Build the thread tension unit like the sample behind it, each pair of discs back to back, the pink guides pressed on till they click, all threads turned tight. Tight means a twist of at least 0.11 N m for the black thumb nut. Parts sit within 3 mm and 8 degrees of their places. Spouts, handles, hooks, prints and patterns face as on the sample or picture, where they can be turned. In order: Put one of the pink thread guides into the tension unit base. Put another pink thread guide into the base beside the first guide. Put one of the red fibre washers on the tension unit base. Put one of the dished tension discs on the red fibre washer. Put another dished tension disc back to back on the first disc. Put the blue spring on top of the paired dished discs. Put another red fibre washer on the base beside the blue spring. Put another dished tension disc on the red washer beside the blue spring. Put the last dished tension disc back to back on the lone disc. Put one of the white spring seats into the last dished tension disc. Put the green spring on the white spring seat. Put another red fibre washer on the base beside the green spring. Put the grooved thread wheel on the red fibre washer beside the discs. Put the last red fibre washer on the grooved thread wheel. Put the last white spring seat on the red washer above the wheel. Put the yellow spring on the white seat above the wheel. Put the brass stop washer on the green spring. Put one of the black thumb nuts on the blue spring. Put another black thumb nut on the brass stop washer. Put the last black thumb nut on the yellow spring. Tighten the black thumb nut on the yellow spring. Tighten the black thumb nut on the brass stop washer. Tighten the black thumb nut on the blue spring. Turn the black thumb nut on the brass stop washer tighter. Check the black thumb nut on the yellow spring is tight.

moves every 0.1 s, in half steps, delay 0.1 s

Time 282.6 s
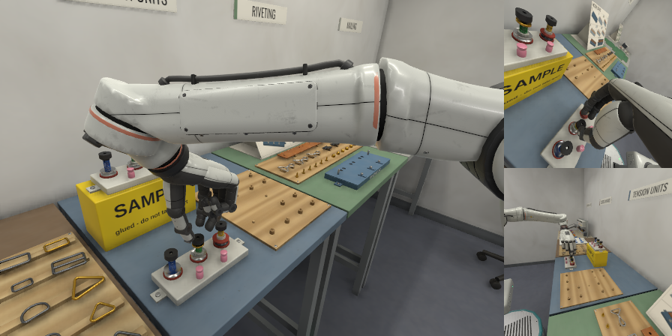C525 R474586360501600499538501593028t521542676i534591678m509591678r486557594l469555584e568513304

R515492513501434501500
R516496512500434503500
R516496512500434503500
R516496515500434503500
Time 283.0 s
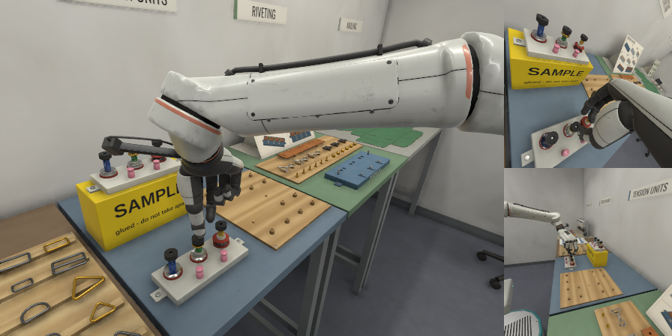C525 R477585363502600499488501599028t521542676i534591678m509591678r486557594l469555584e585507302

R516496515500434503500
R515498513500436503500
R513498512500438503500
R512498511500444503500
